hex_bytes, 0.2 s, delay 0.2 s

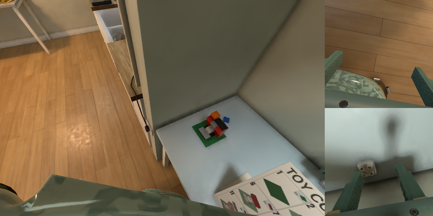R 649 544 69, 11 99 4, -40 1 92, 52. L -331 849 -145, -33 93 -15, -40 0 92, 110. Base. Camera 1362, 0 81 59, 100 0 0

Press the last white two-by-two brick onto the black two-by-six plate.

7FE7DA8CA800800800880800800800800800800000800800800
